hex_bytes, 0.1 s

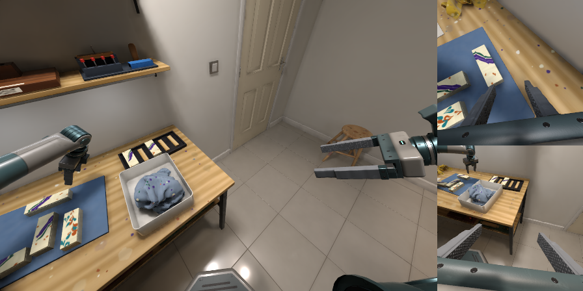R 311 326 288, -67 62 40, 59 12 80, 128. L -685 573 404, -54 83 -10, -19 0 98, 66. Base. Camera 675, 0 68 73, 100 0 0

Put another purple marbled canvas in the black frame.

8008008008008008000008AB7938AF8957FC7187B3800800800
